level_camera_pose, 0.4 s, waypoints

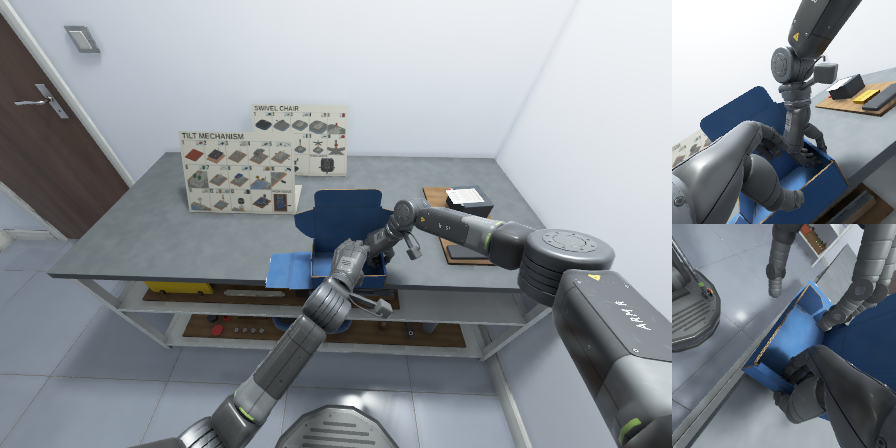R 139 641 458, 26 96 9, -97 26 -1, 4, tips 17 38 122, 21 57 123, 4 58 124, -13 58 121, -27 60 109. L 69 554 386, 26 85 45, -20 50 -84, 59, tips 15 -5 125, 21 -80 126, 4 -78 125, -12 -78 122, -28 -105 102. Base. Head 4 45. Camera 1440, 0 72 70, 100 0 0
R535660365526596509403526499004t500500500i500500500m500500500r500500500l500500500 L517639346526585545480550416059t500500500i500500500m500500500r500500500l500500500 B500500500 E500500

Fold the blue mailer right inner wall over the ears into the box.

R535661366525596509403526498000t502528487i499486495m501492497r500496499l500498500 L528639346511585552486553416047t500495500i500509500m500508500r499508500l500499500
